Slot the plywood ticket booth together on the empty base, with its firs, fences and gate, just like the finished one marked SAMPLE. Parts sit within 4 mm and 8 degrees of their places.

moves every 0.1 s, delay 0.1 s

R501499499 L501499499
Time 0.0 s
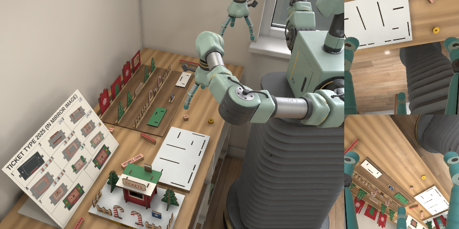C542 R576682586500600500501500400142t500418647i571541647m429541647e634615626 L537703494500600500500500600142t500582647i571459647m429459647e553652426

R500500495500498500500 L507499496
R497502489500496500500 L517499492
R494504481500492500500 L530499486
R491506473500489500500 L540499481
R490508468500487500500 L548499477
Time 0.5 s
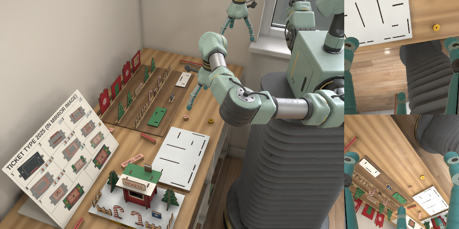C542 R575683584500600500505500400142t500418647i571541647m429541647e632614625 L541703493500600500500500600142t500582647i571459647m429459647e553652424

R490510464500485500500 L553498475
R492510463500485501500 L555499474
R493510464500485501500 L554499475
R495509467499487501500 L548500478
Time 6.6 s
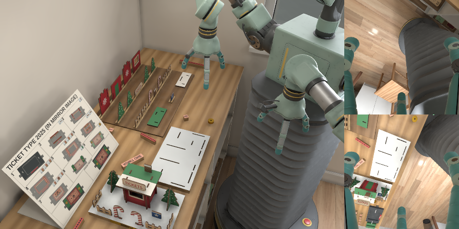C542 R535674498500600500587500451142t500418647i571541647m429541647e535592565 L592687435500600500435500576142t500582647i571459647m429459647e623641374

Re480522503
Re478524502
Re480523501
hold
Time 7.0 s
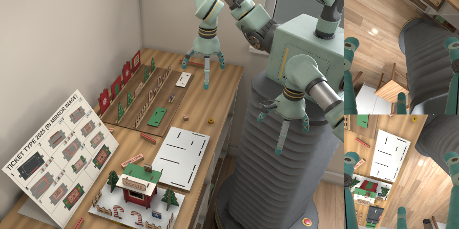C542 R535674498500600500587500451142t500418647i571541647m429541647e530598566 L592687435500600500435500576142t500582647i571459647m429459647e623641374

hold
hold
hold
R502493500t500506500i495497500m505497500
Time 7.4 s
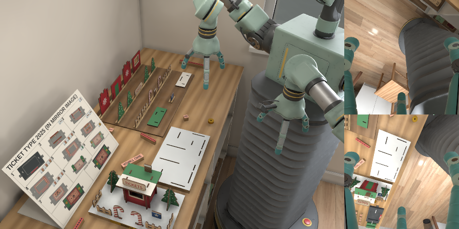C542 R535674498500600500587500451142t500418647i571541647m429541647e527601567 L592687435500600500435500576142t500582647i571459647m429459647e623641374

R500488501t500512500i490494500m510494500
R490485504t500511500i490494500m510494500
R479488510t500509499i491495499m509495499
R465498522500499500500t500506500i491495500m509495500
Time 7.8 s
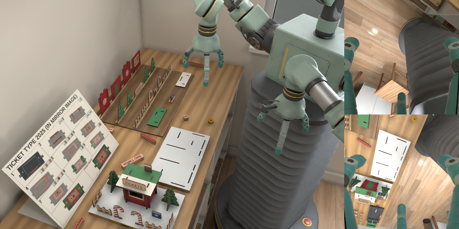C542 R534671498500600500587500451126t500429647i561535647m439535647e528601568 L592687435500600500435500576142t500582647i571459647m429459647e623641374

R455509535500498500500t500505500i490495500m510495500e496528534
R449519545500497500500t500506500i490494500m510494500e496537541
R448525552t500507500i490494500m510494500e497543543
R451529556501497501500t500508500i490494500m510494500e501545543
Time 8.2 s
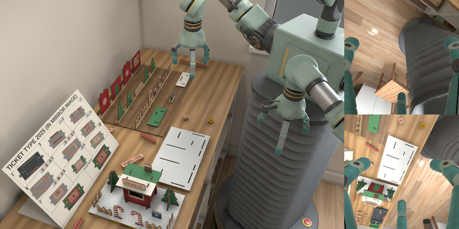C542 R521673507500600499588499452103t500437647i550529647m450529647e528608578 L592687435500600500435500576142t500582647i571459647m429459647e623641374

R455531559501497501500t500508500i490494500m510494500
R460532561501497501500t500508500i490494500m510494500
R466531562501497501500t500508500i490494500m510494500
R474527555t500508500i489494500m511494500e509556534
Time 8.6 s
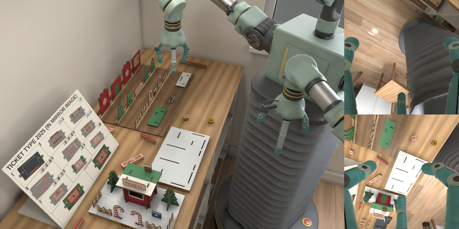C542 R505683526501600499589499455078t500447647i538522647m462522647e529624593 L592687435500600500435500576142t500582647i571459647m429459647e623641374

R482522545501498501500t500511500i489494500m511494500e509546526
R487517537501498501500t500512500i489494500m511494500e511527519
R490515534t500512500i489494500m511494500e516501515
R490518542501498501500t500512500i490494500m510494500e525475514
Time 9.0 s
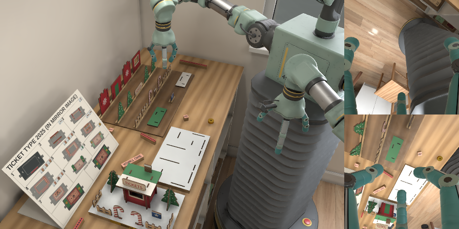C542 R497691542500600499590499457050t500460647i525515647m475515647e533640603 L592687435500600500435500576142t500582647i571459647m429459647e623641374

R490523553501498500500t500513500i495497500m505497500e531466515
R490527564501498500500t500513500i496498500m504498500
R492530570500498500500t500504500i497498499m503498499
R495531573500498501500t500509496i486492493m514492493
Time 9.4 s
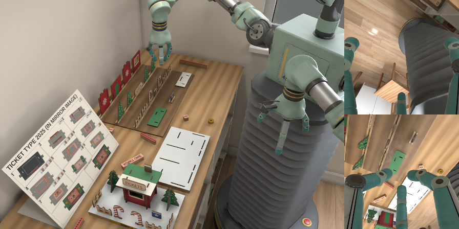C542 R493699558501600500592499460026t500476647i517510647m483510647e542632608 L592687435500600500435500576142t500582647i571459647m429459647e623641374

R499532574500497501500t500504500i500500499m500500499
R504532574t500509497i492495496m508495496
R508532573501497501500t500515493i485491490m515491490
R512533572501497500500t500499501i505503502m495503502
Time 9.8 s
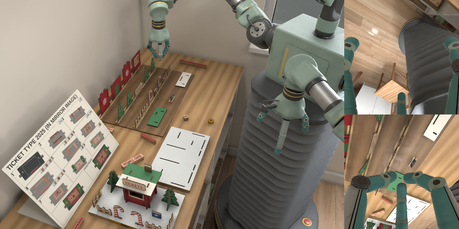C542 R492710582500600499593499462011t500483645i510506644m490506644e552628613 L592687435500600500435500576142t500582647i571459647m429459647e623641374

R516535571501497500500
R519538568
R522541566501498501500e512516511
R521545557501498501500i502501501m498501501e508521510
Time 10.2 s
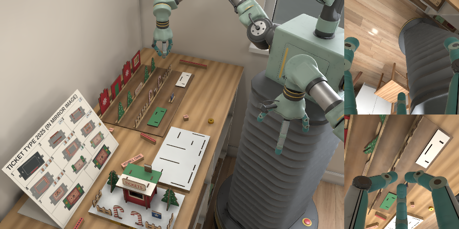C542 R497722605501600499594499465016t500483646i514508645m486508645e558629616 L592687435500600500435500576142t500582647i571459647m429459647e623641374

R520548547
R515547531
R509542517
R504532506
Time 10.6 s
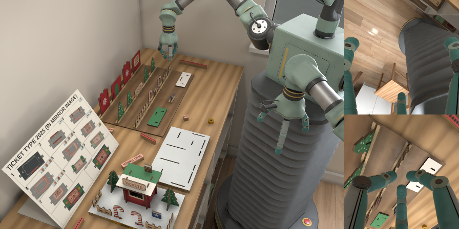C542 R503737622500600500594500467020t500482646i515509646m485509646e560636619 L592687435500600500435500576142t500582647i571459647m429459647e623641374

R502522501
R501512500500500500500
hold
R502501500
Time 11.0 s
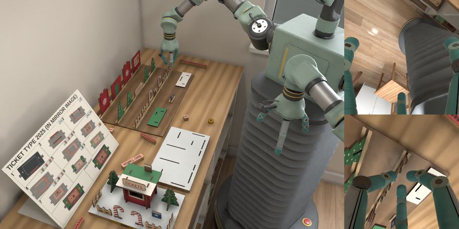C542 R503747623500600500594500467020t500482646i516509646m484509646e556641619 L592687435500600500435500576142t500582647i571459647m429459647e624641374

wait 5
R501498499
hold
hold
hold
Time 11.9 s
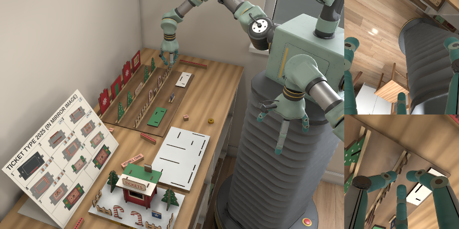C542 R504747623500600500594500467020t500482646i516509646m484509646e556641619 L592687435500600500435500576142t500582647i571459647m429459647e623641374

R500502501
R500507501
R500514501
R501519501t500504500i497498500m503498500
R501518501i496498500m504498500
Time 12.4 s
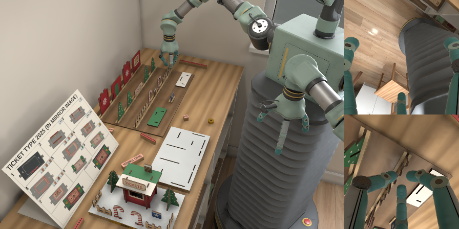C542 R503749624500600500594500467020t500482646i516509646m484509646e555642619 L592687435500600500435500576142t500582647i571459647m429459647e623641374

R501515500t500505500i496498500m504498500
R500508500t500505500i496498500m504498500
Rt500505500i496498500m504498500
R501500500t500503500i496497500m504497500
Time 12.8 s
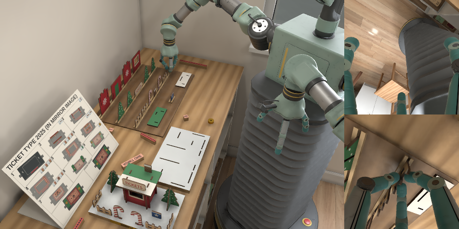C542 R503755624500600500594500467010t500488647i511507647m489507647e552646618 L592687435500600500435500576142t500582647i571459647m429459647e623641374

Rt500499500i501500500m504497500
Rm505496500
Rm505496499
Rt500515492i483490490m515491489
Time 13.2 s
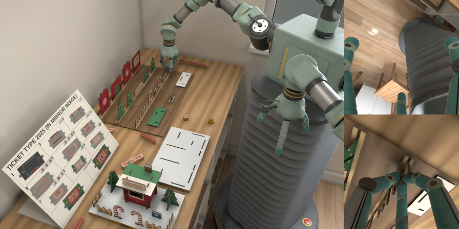C542 R503756624500600500594500467007t500487647i510506647m492505648e552646618 L592687435500600500435500576142t500582647i571459647m429459647e624641374

Rt500527483i469482475m528483473
R501493500t500534474i462478461m535478459
R501483500t500533475i465479463m534479461
R500467497t500532476m534479462e512485504
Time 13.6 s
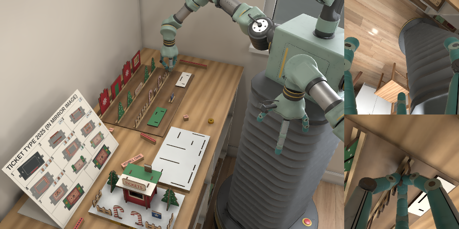C542 R503756624500600500594500467000t500490646i506504645m496504645e552646618 L592687435500600500435500576142t500582647i571459647m429459647e623641374

R498451491e518478505
R493442478500496500500
R487442460500490500500
R483452442500482500500
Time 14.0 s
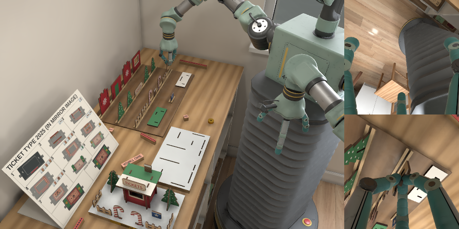C542 R502743621500600500595500467000t500491645i506504645m497504645e557639619 L592687435500600500435500576142t500582647i571459647m429459647e624641374

R481465428500476500500
R484478420500472500500
R488488416500470500500
R494495414499470500500e469518487
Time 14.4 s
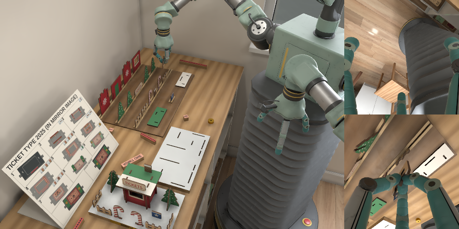C542 R496730601500600501600500490000t500491645i506504645m497504645e554634616 L592687435500600500435500576142t500582647i571459647m429459647e623641374

R499498413499470500500
R505500413499470500500
R511501414500470500500
R518502415500470500500
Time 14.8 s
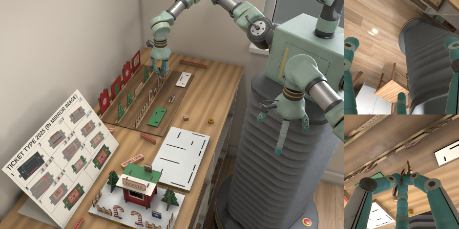C542 R494729572500600500597500525000t500491645i506504645m497504645e544640612 L592687435500600500435500576142t500582647i571459647m429459647e623641374

R525501416500470500500
R531501419499469500500
R537501422499469500500
R544502425499470500500
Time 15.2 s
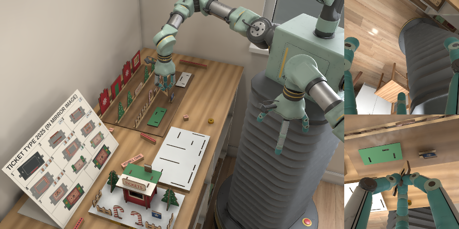C542 R500730545500600501583499556000t500491645i506504645m497504645e532653605 L592687435500600500435500576142t500582647i571459647m429459647e623641374

R550503428499470500500
R554507433500470500500e467553444
R556512437500470500500e469548437
R556520446500474500500
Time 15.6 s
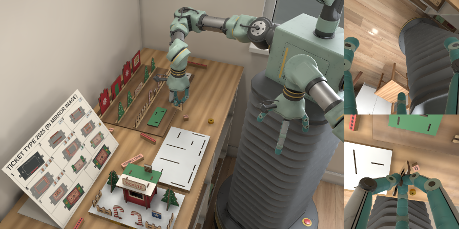C542 R514731520500600500559500581000t500491645i506504645m497504645e521671590 L592687435500600500435500576142t500582647i571459647m429459647e623641374

R554529460500480500500
R544534476500487500500
R530534489
R516528497
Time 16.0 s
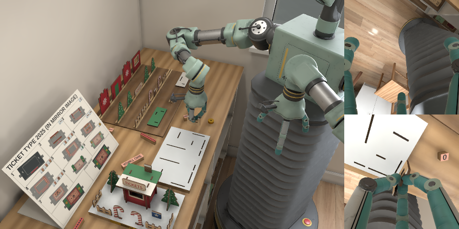C542 R531740505500600500537500593000t500491645i506504645m497504645e514685573 L592687435500600500435500576142t500582647i571459647m429459647e623641374

R506521500
R502513500
R501506500
hold
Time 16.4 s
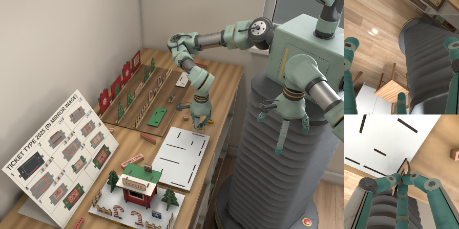C542 R535748504500600500535500594000t500491645i506504645m497504645e516690571 L592687435500600500435500576142t500582647i571459647m429459647e623641374

hold
hold
R503502500500502502500
R505506500499503504500
R506509500499503504500
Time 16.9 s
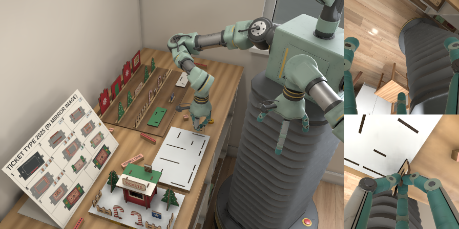C542 R535749504500600500535500594000t500491645i506504645m497504645e516691571 L592687435500600500435500576142t500582647i571459647m429459647e623641374

R504509500
R503508500500501501500
R501508500
hold
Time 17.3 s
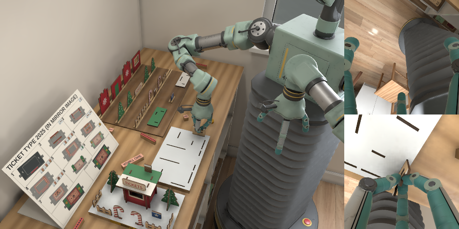C542 R536752504496600499537502593000t500491645i506504645m497504645e517693571 L592687435500600500435500576142t500582647i571459647m429459647e623641374

hold
hold
hold
R501500500
R501502500t500525484i471483475m527482474
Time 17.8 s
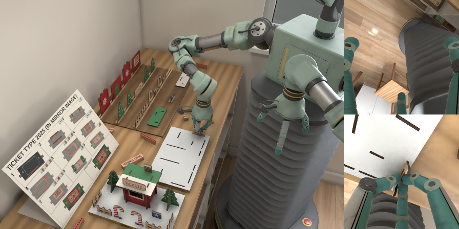C542 R536754504496600500538502593000t500491645i506504645m497504645e517694571 L592687435500600500435500576142t500582647i571459647m429459647e623641374

R501503500t500509495i489493493m511493493
Rt500499500i501500500m499500500
Rt500498500i502501500m498501500
Rt500498499i502501499m498501499
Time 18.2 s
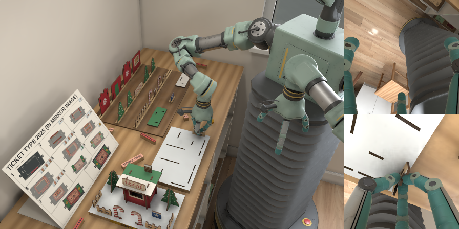C542 R536755504496600500538502593003t500488646i508505645m495505646e517694571 L592687435500600500435500576142t500582647i571459647m429459647e623641374

Rt500497499i503501499m497502499
Rt500494500i505502501m491504500
Rt500494501i505503502m490504501
Rt500498501i504502502m493502502
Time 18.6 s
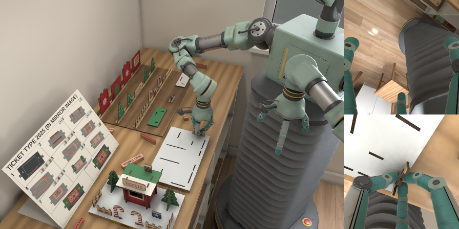C542 R536755504496600500538502593013t500483646i512507645m489508645e518694571 L592687435500600500435500576142t500582647i571459647m429459647e623641374

hold
R502496501i502501500
R502491501
R502482502
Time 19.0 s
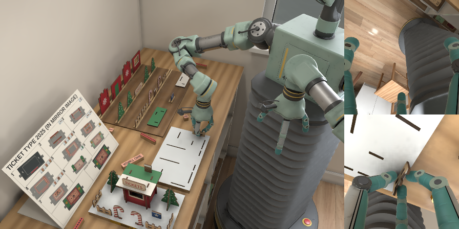C542 R536755504496600500538502593019t500482646i515509646m484509647e518694571 L592687435500600500435500576142t500582647i571459647m429459647e623641374

R501471501
R495464502500501500500
R483463503500503500500
R469468512500509500500
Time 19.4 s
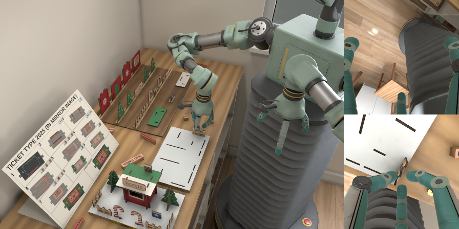C542 R535746505496600500538502592020t500483647i516509646m484509647e516690571 L592687435500600500435500576142t500582647i571459647m429459647e623641374

R456475526500518500500
R450481540500525500500
R449486551500529499500
R451489557500530499500
